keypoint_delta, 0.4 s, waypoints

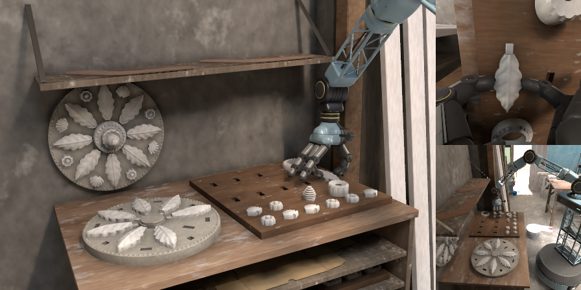R 334 512 1425, -5 99 -14, -90 -10 -43, 44, tips 0 -35 158, 30 124 157, 0 32 160, -30 124 157. Base. Camera 541, -1 27 96, 100 5 0

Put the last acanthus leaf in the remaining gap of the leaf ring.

R500500500486498493514502507t500501499i500498502m500494498r500499501 B500500500
